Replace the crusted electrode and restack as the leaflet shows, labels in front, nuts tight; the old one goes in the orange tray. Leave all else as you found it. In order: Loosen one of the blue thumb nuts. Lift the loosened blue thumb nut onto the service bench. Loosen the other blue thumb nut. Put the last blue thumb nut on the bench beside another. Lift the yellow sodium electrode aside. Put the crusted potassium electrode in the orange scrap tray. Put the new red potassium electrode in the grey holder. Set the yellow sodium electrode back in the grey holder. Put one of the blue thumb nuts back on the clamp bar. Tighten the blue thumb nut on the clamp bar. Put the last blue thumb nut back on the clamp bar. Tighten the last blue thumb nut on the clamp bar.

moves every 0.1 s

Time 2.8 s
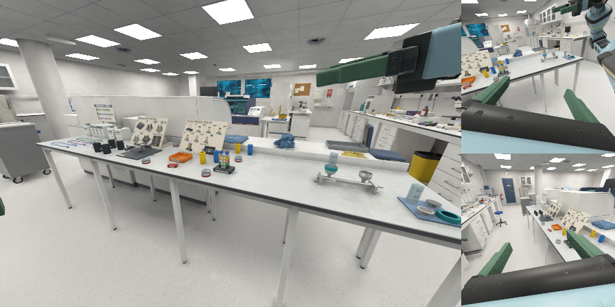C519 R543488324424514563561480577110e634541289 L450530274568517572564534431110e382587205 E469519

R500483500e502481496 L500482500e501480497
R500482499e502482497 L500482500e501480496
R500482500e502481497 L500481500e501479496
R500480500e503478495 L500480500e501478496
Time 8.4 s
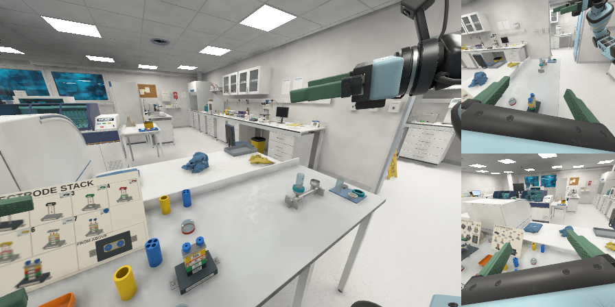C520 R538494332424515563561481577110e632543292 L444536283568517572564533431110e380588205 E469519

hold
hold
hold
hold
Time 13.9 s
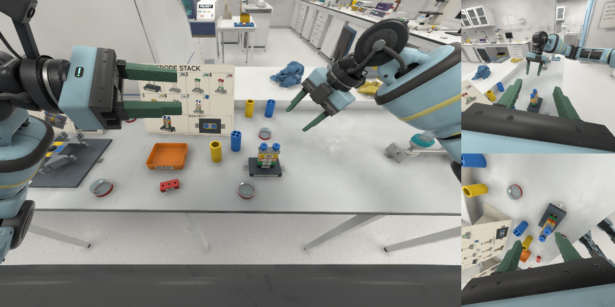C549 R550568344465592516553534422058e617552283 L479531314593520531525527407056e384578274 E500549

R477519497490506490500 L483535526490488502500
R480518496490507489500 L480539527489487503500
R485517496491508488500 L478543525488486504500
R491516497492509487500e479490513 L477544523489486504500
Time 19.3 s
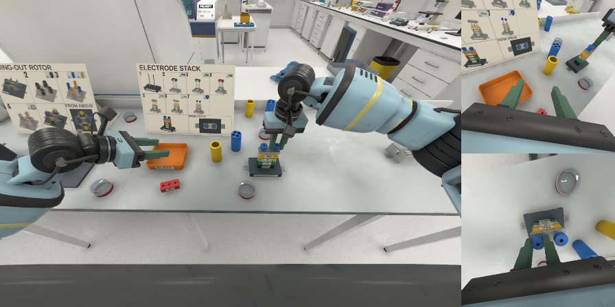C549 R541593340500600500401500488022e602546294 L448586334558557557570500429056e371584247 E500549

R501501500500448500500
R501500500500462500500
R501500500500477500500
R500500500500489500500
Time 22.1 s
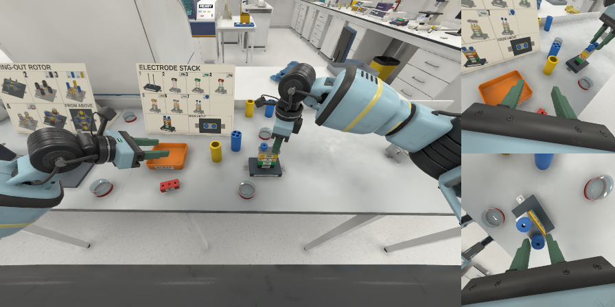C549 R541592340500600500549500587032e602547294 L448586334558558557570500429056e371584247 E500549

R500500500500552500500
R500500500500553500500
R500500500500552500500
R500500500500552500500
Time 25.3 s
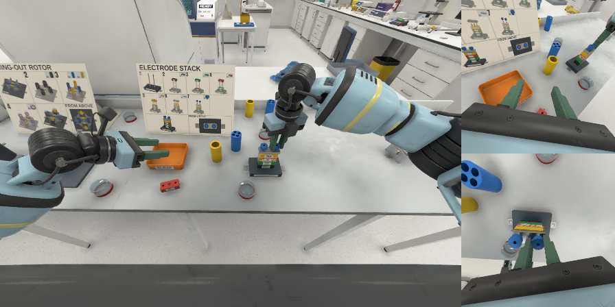C549 R541592340499600500593501536022e602548294 L448586334558558557570500429056e371584247 E500549

R500501500500445500500
R500501500500445500500
R501501500500445500500
R501501500500445500500
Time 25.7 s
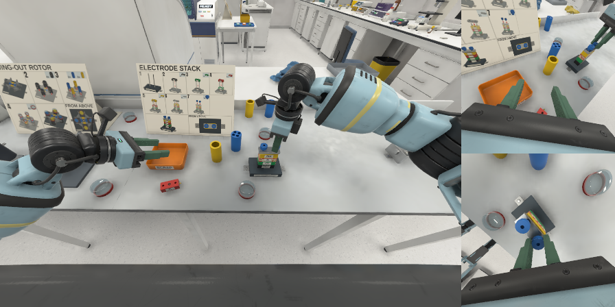C549 R541592340500600500537501593022e602548294 L448586334558558557570500429056e371584247 E500549

R501501500500445500500
R501501500500445500500
R501501500500445500500
R501501500500446500500
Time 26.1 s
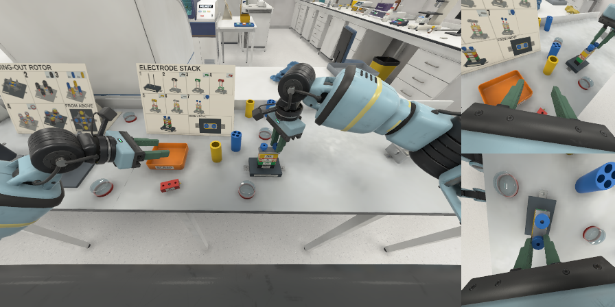C549 R541592340500600500456500590022e602547294 L449586334558558557570500429056e371584247 E500549

R501501500500445500500
R501501500500445500500
R500501500500445500500
R500501500500445500500e501496500
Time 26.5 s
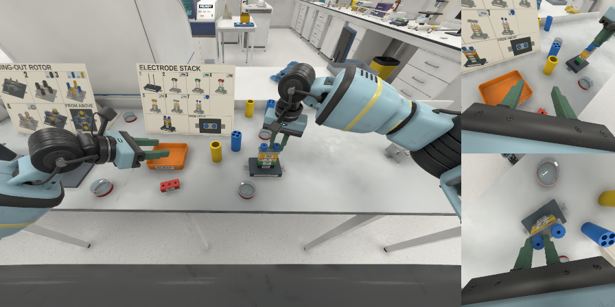C549 R541592340500600500404500528022e602547294 L449586334558558557570500429056e371584247 E500549

R500501500500445500500
R500501500500445500500
R500501500500448500500
R500501500500461500500
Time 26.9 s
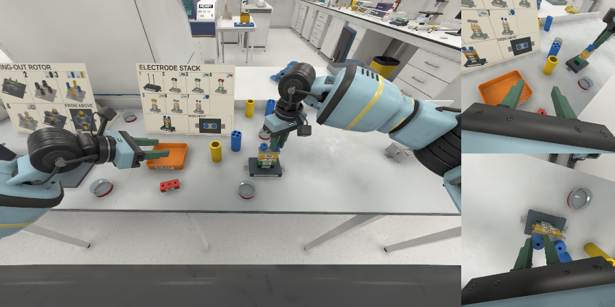C549 R541592340500600500413500450022e602545294 L448586334558558557570500429056e371584247 E500549

R500500500500477500500
R500500500500489500500
hold
hold
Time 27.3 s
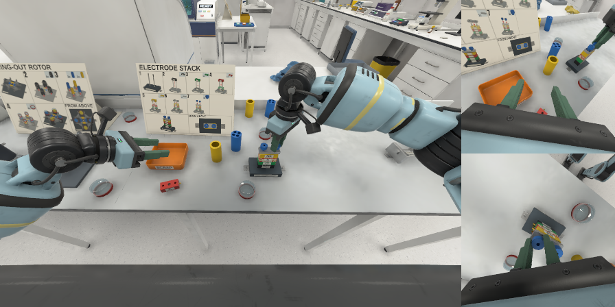C549 R541592340500600500426500432022e602545294 L448586334558558557570500429056e371584247 E500549

R500500500500500500510
hold
hold
hold
R500500500500502500500
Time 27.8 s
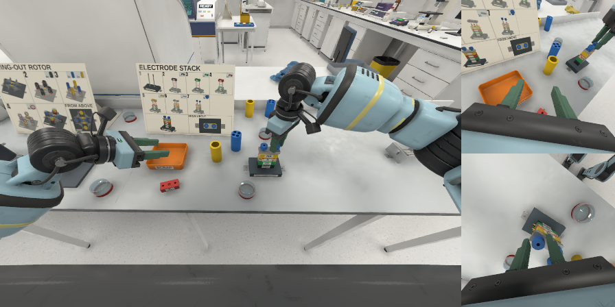C549 R541592340500600500426500432032e602545294 L448586334558558557570500429056e371584247 E500549

R500500500500507500500
R500500500500515500500
R500500500500531500500
R500500500500545500500
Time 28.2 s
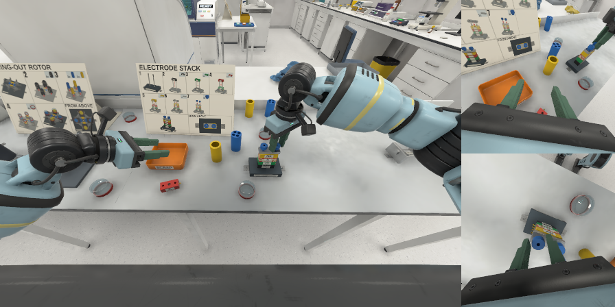C549 R541592340500600500411500454032e602546294 L448586334558558557570500429056e371584247 E500549

R500500500500551500500
R500500500500552500500e500498500
R500500500500552500500
R500500500500552501500
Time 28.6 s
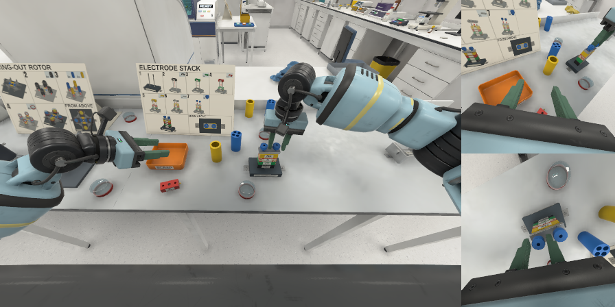C549 R541592340500600500404500529032e602546294 L448586334558558557570500429056e371584247 E500549

R500501500500553501500
R500500500500553500500
R500500500500552500500
R500500500500552500500
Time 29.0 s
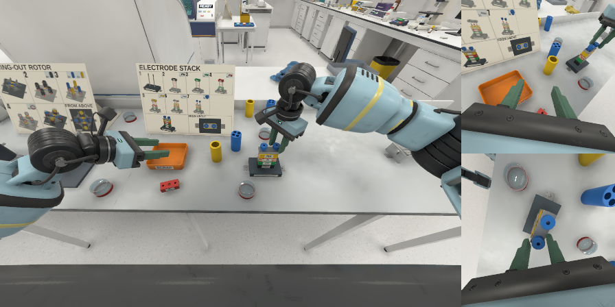C549 R541592340499600500453500588032e602547294 L448586334558558557570500429056e371584247 E500549

R500500500500552500500
R500500500500552500500
R500500500500552500500e500498500
R500500500500553500500
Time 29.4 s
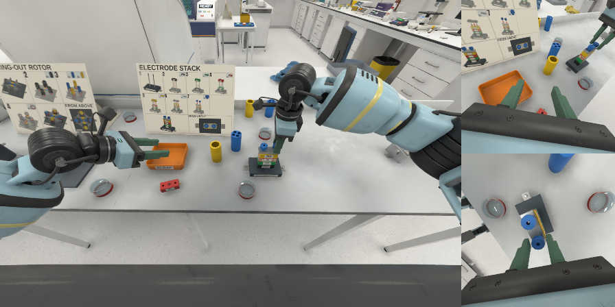C549 R541592340499600500529500596032e602547294 L448586334558558557570500429056e371584247 E500549

R500500500500553500500
R500501500500552500500
R500500500500552500500
R500499500500553500500
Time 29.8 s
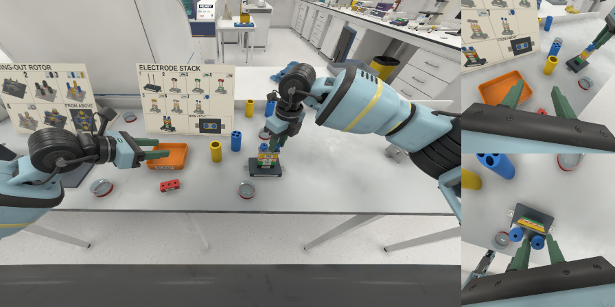C549 R541592340499600500589501546032e602548294 L448586334558558557570500429056e371584247 E500549

R500500500500552500500
R500500500500552500500
R500500500500552500500
R499500500500552500500e499499501
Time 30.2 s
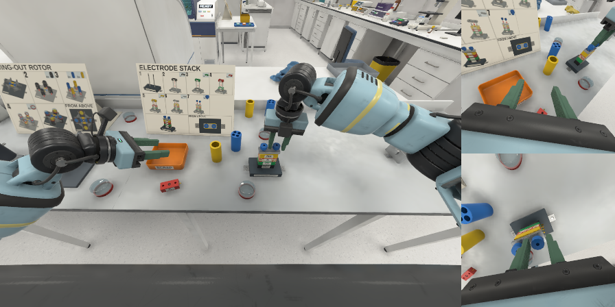C549 R541592340499600500595501469032e602549294 L448586334558558557570500429056e371584247 E500549

R499500500500552500500
R500500500500552500500
R500500500500552500500
R500500500500551500500
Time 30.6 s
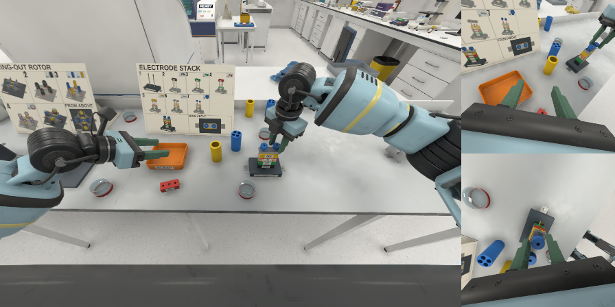C549 R541592340500600500546500411032e602549294 L448586334558558557570500429056e371584247 E500549

R500500500500544500500
R500500500500535500500
R500500500500520500500
hold
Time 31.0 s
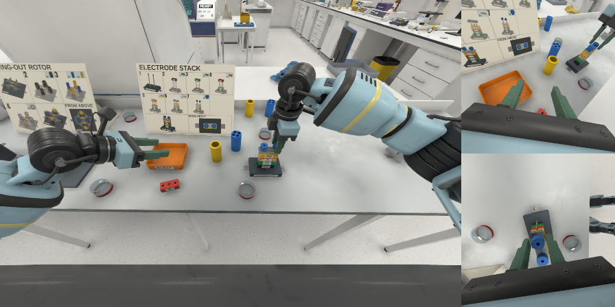C549 R541592340500600500496500400032e601550294 L448586334558558557570500429056e371584247 E500549

hold
R500500500500500500468
hold
hold
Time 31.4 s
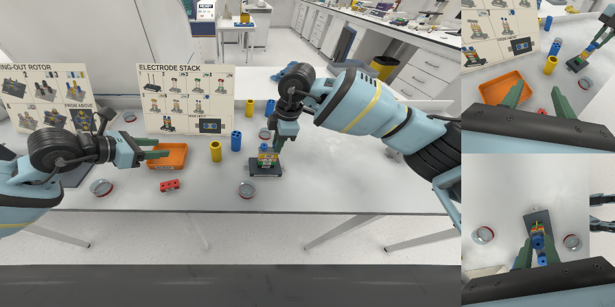C549 R541592340500600500495500400022e601550294 L448586334558558557570500429056e371584247 E500549

hold
R500500500500496500500
R500500500500477500500
R500500500499456500500
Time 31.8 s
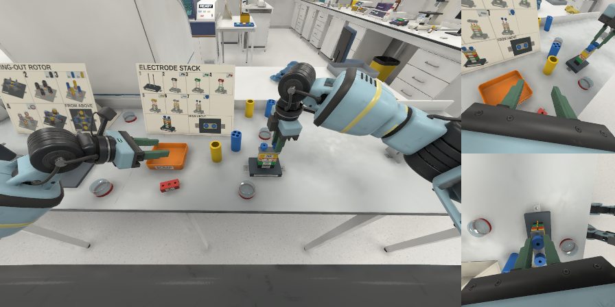C549 R541592340500600500519500402022e601550294 L448586334558558557570500429056e371584247 E500549

R500500500500447500500
R500500500500446500500e501494500
R500500500500445500500
R500500500500445500500
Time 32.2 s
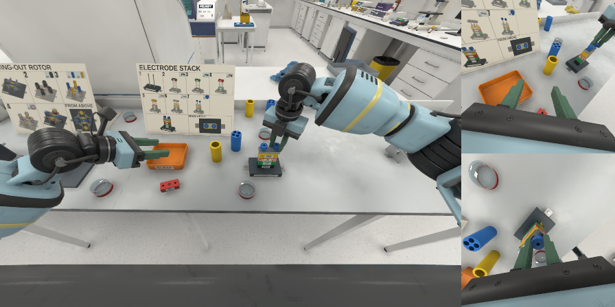C549 R541592340499600500585501447022e602548294 L448586334558558557570500429056e371584247 E500549

R500500500500445500500
R500500500500445500500
R500500500500446500500
R500500500500445500500
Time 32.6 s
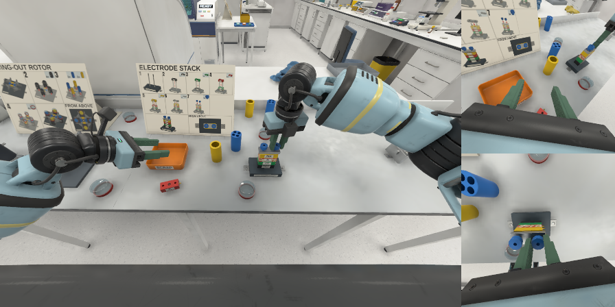C549 R541592340499600500597501526022e602548294 L448586334558558557570500429056e371584247 E500549

R500500500500445500500
R500501500500445500500
R500501500500445500500
R500501500500445500500
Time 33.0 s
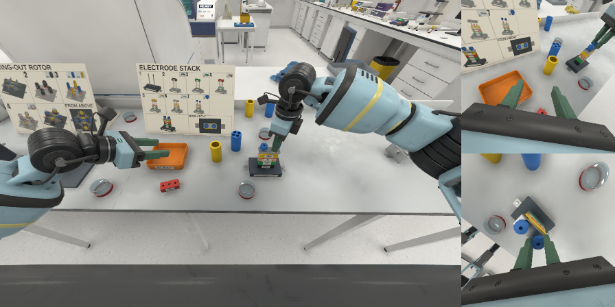C549 R541592340499600500546501589022e602548294 L448586334558558557570500429056e371584247 E500549

R500501500500445500500
R500501500500445500500
R500501500500446500500
R500501500500446500500e501495500
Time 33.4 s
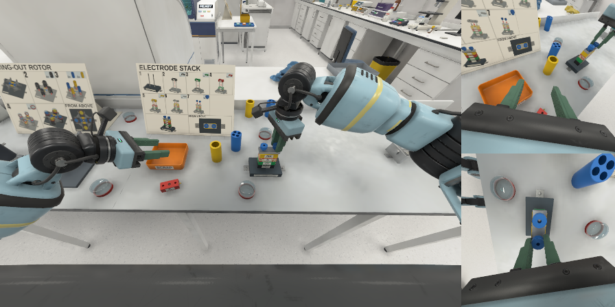C549 R541592340500600500466500594022e602547294 L448586334558558557570500429056e371584247 E500549

R500501500500445500500
R500501500500445500500
R500501500500445500500
R500501500500445500500
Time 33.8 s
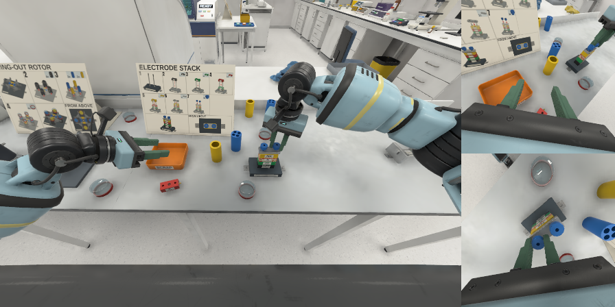C549 R541592340500600500408500538022e602546294 L448586334558558557570500429056e371584247 E500549

R500501500500445500500
R500501500500445501500
R500501500500445500500
R500501500500448500500
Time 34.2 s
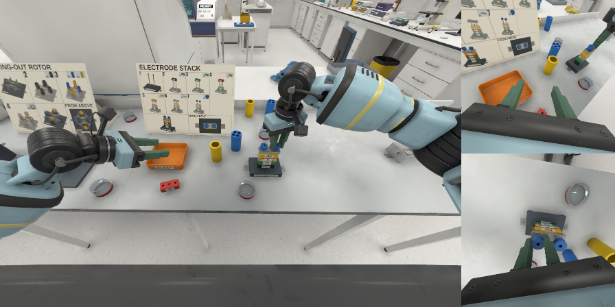C549 R541592340500600500409500458022e602545294 L448586334558558557570500429056e371584247 E500549

R500501500500461500500
R500500500500477500500
R501500500500489500500
hold
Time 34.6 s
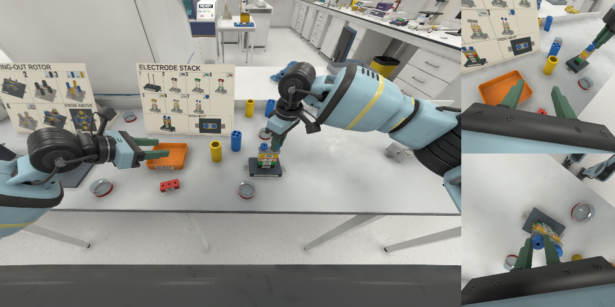C549 R541592340500600500426500432022e602545294 L448586334558558557570500429056e371584247 E500549

hold
R500500500500500500510
hold
hold
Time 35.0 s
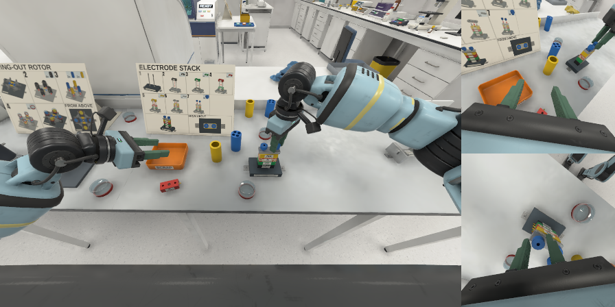C549 R541592340500600500427500432032e602545294 L448586334558558557570500429056e371584247 E500549

R500500500
R500500500500502500500
R500500500500507500500
R500500500500515500500
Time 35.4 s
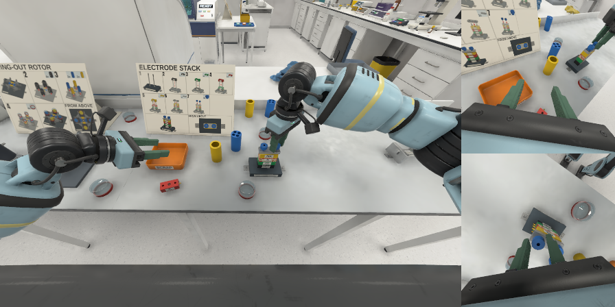C549 R541592340500600500421500438032e602545294 L448586334558558557570500429056e371584247 E500549

R500500500500531500500
R500500500500545500500e500498500
R500500500500551500500
R500500500500552501500
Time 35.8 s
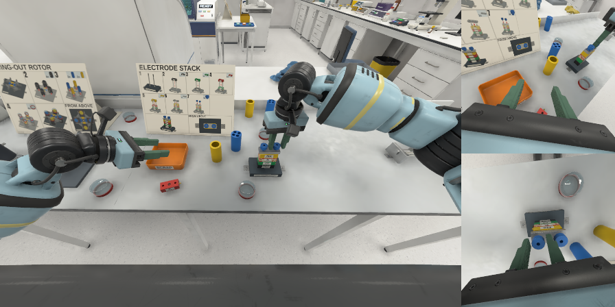C549 R541592340500600500400500500032e602545294 L448586334558558557570500429056e371584247 E500549

R500501500500552501500
R500500500500553500500
R500500500500553500500
R500500500500552500500
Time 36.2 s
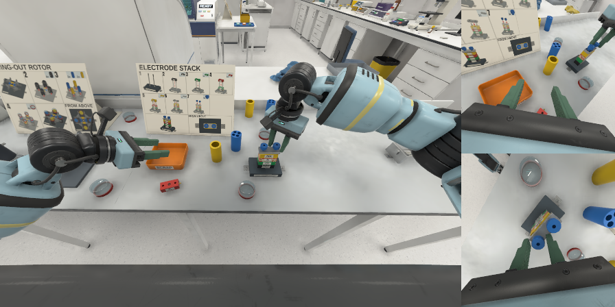C549 R541592340499600500430500571032e602546294 L448586334558558557570500429056e371584247 E500549

R500500500500552500500
R500500500500552500500e500498500
R500500500500552500500
R500500500500553500500
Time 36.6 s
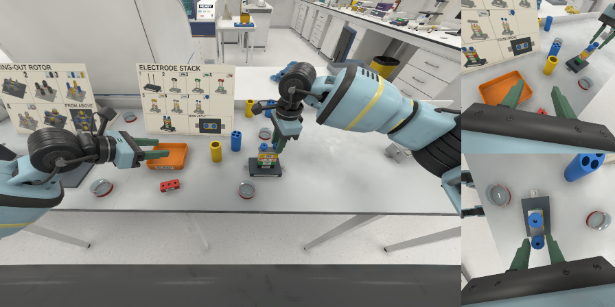C549 R541592340500600500501500600032e602546294 L448586334558558557570500429056e371584247 E500549

R500501500500552500500
R500500500500552500500
R500500500500553500500
R500500500500553500500
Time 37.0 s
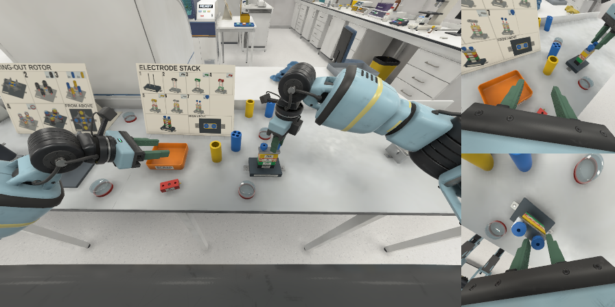C549 R541592340500600500572500570032e602547294 L448586334558558557570500429056e371584247 E500549

R500500500500552500500
R500500500500552500500e500499500
R500500500500552500500
R500499500500552500500
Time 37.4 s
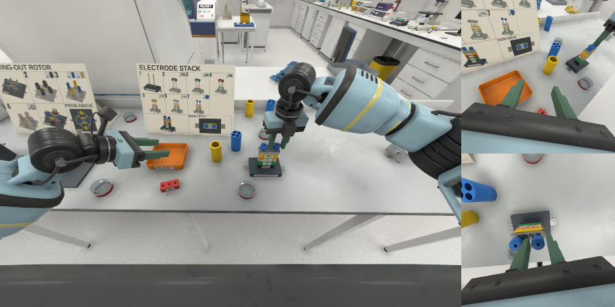C549 R541592340500600500600500499032e602548294 L448586334558558557570500429056e371584247 E500549

R500500500500552500500
R500500500500552500500
R500500500500552500500
R500500500500552500500
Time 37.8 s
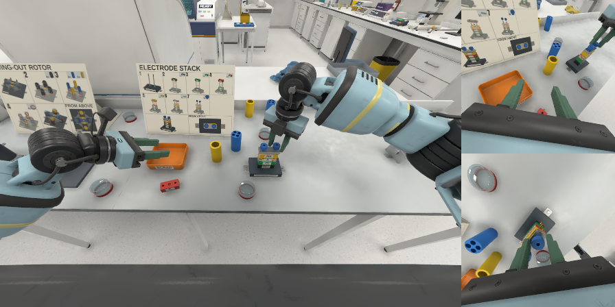C549 R541592340499600500570501428032e602549294 L448586334558558557570500429056e371584247 E500549

R500500500500552500500
R500500500500551500500e500499500
R500500500500544500500
R500500500500535500500
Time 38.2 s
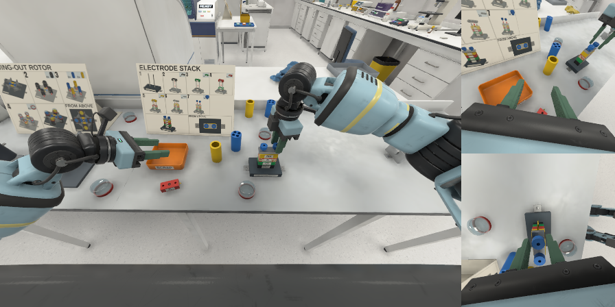C549 R541592340499600500507500400032e602549294 L448586334558558557570500429056e371584247 E500549

R500501499499520500500
hold
hold
R500500500500500500468
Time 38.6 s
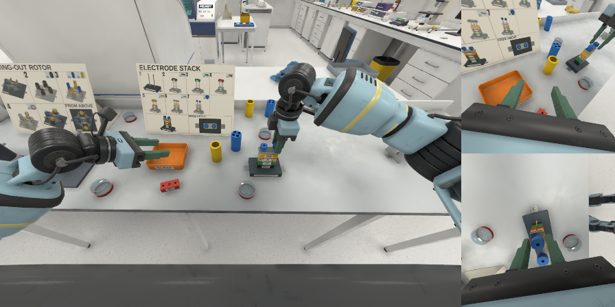C549 R541592340499600500495500400032e602550294 L448586334558558557570500429056e371584247 E500549

hold
hold
hold
R500500500500496500500
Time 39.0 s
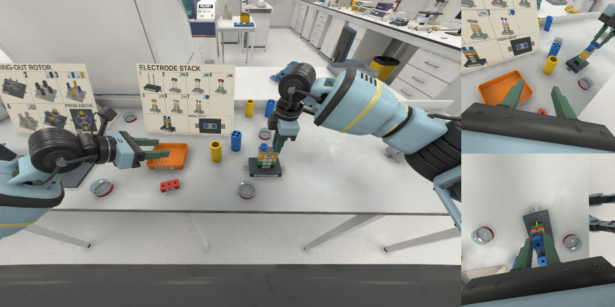C549 R541592340500600500496500400022e602550294 L448586334558558557570500429056e371584247 E500549

R500500500500477500500
R500500500500456500500
R500500500500447500500
R500500500500446500500
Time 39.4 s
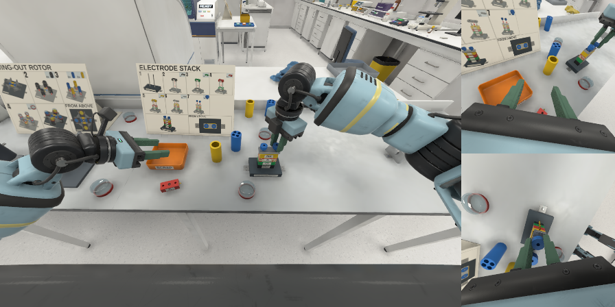C549 R541592340500600500556500417022e602549294 L448586334558558557570500429056e371584247 E500549

R500500500500445500500
R500500500500445500500
R500500500500445500500
R500500500500445500500
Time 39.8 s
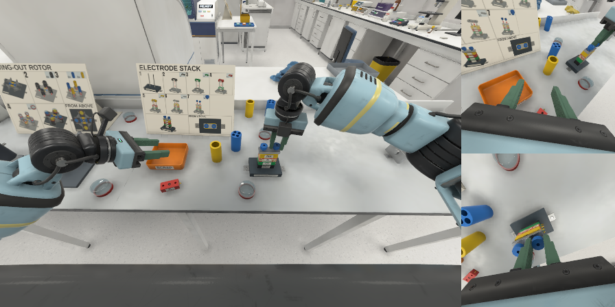C549 R541592340500600500599500485022e602549294 L448586334558558557570500429056e371584247 E500549

R500500500500445500500
R500500500500445500500
R500500500500445500500
R500500500500445500500e501495500
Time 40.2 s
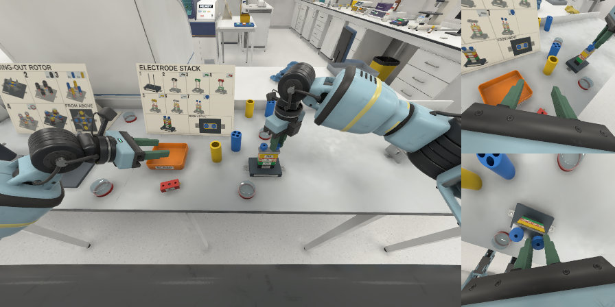C549 R541592340500600500578500563022e602548294 L448586334558558557570500429056e371584247 E500549

R500500500500445500500
R501500500500445500500
R501500500500445500500
R501500500500445500500
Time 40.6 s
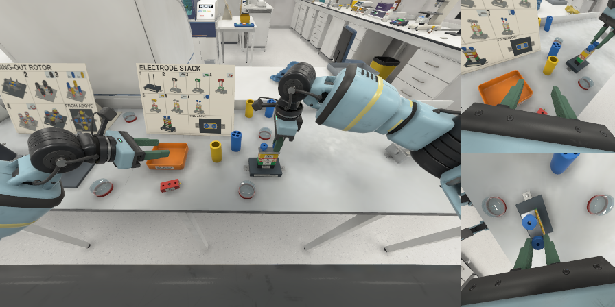C549 R541592340500600500506500600022e602547294 L449586334558558557570500429056e371584247 E500549

R501500500500445500500
R501500500500445500500
R501500500500445500500
R501500500500446500500
